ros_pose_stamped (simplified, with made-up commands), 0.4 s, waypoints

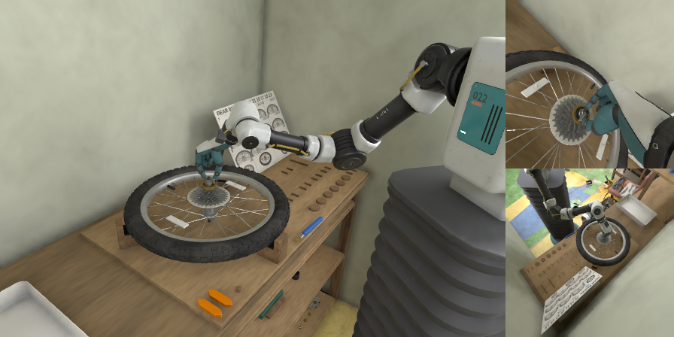R 484 -477 972, 0 0 -100, 78 -63 0, 11, tips 12 28 124, 17 64 125, 7 43 73, -10 41 64, -21 39 58. Base. Camera 625 466 1477, -25 -86 -45, -96 26 4
pose: {position: {x: 0.4839, y: -0.4772, z: 0.9719}, orientation: {x: -0.903, y: -0.429, z: -0.002, w: 0.001}}
gripper: {position: 0.0110}
thumb: {thumb_x: 0.0116, thumb_y: 0.0276, thumb_z: 0.1242}
index: {index_x: 0.0166, index_y: 0.0639, index_z: 0.1254}
middle: {middle_x: 0.0066, middle_y: 0.0433, middle_z: 0.0725}
ring: {ring_x: -0.0096, ring_y: 0.0406, ring_z: 0.0644}
little: {little_x: -0.0214, little_y: 0.0390, little_z: 0.0584}
base: {forward: 0.0000, left: 0.0000, turn_left: 0.000}

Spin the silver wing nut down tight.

pose: {position: {x: 0.4831, y: -0.4794, z: 0.9836}, orientation: {x: -0.868, y: -0.497, z: -0.001, w: 0.001}}
gripper: {position: 0.0116}
thumb: {thumb_x: 0.0155, thumb_y: 0.0285, thumb_z: 0.1242}
index: {index_x: 0.0151, index_y: 0.0659, index_z: 0.1256}
middle: {middle_x: 0.0066, middle_y: 0.0433, middle_z: 0.0722}
ring: {ring_x: -0.0096, ring_y: 0.0407, ring_z: 0.0650}
little: {little_x: -0.0211, little_y: 0.0394, little_z: 0.0578}
base: {forward: 0.0001, left: 0.0000, turn_left: 0.000}
